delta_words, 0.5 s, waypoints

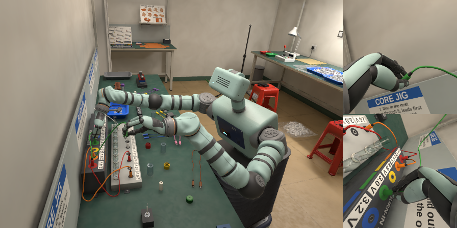R -328 594 923, -37 92 -8, 10 -4 -99, 0, tips 12 34 104, 20 46 106, 5 38 104. L -120 387 631, -86 51 -4, 44 78 45, 6, tips 13 -30 105, 20 -49 106, 5 -49 105. Base. Camera 747, 2 45 89, 100 -5 0

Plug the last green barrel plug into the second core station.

R left 2 up 4 away 1 tipaway 1t502511497i499494498m500499499 L left 3 tipaway 0 close 6t504483494i498510496m500506497 B500500500
